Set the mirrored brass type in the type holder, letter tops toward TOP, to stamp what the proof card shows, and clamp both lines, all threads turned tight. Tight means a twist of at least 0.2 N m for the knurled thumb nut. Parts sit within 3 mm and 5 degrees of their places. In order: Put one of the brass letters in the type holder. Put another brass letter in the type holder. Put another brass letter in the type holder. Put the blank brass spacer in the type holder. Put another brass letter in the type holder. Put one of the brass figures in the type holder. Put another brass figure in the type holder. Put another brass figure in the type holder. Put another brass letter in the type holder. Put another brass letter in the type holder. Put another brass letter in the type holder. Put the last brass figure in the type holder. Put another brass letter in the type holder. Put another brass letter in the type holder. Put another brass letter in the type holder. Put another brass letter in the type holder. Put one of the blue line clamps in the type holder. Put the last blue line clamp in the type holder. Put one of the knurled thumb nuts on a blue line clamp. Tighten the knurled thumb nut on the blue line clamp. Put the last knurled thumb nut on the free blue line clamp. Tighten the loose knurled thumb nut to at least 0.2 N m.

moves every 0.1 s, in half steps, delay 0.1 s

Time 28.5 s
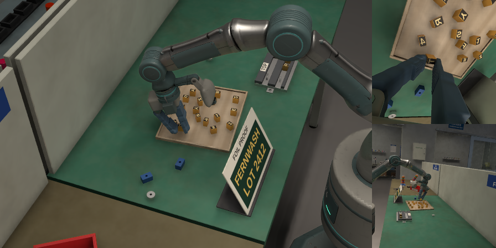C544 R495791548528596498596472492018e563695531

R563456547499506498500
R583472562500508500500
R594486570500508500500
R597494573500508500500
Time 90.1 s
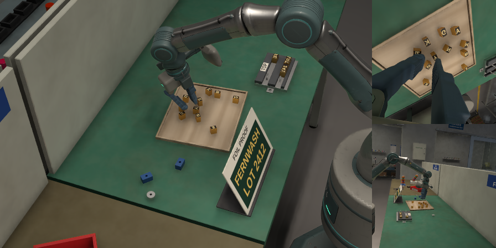C544 R497789568525596516580470552022e565693534

R490522492499490502500
R499510498
hold
hold
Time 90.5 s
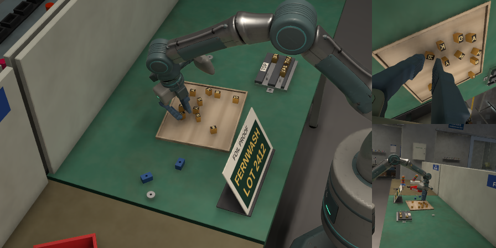C544 R495793567524596517577471557022e564694534

hold
R507506502
R509516504
R509520504
R504518501
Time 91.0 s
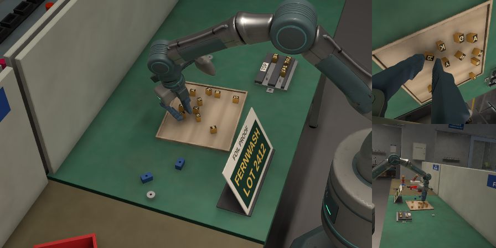C544 R496796567523596517577471557022e564695534

R499512498
R499506496
R499500496
hold
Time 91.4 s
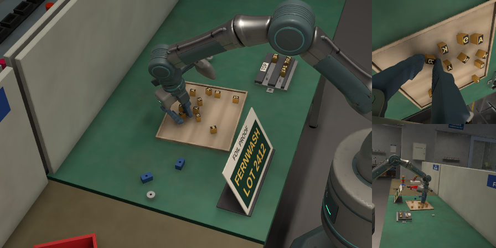C544 R496798567523596517577471557022e563695534

R501498498502500499492
hold
hold
hold
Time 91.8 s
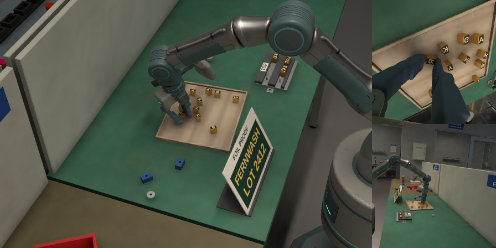C544 R495799567524596517577471556019e563696534

hold
R502496499500500500492
hold
hold
